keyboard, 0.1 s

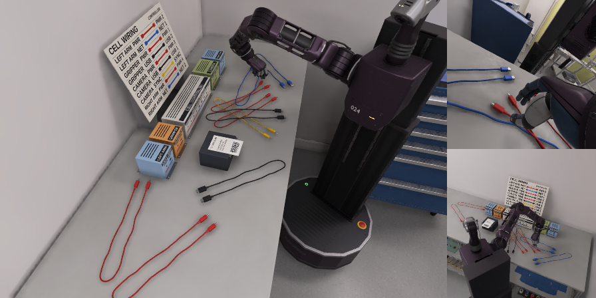R 172 766 1195, 9 98 17, 89 0 -46, 25, tips 12 21 104, 20 58 105, 5 58 106, -8 34 55, -18 33 50. Base. Camera 831, 0 73 68, 100 0 0

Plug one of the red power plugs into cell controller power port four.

> d4 f5 w4
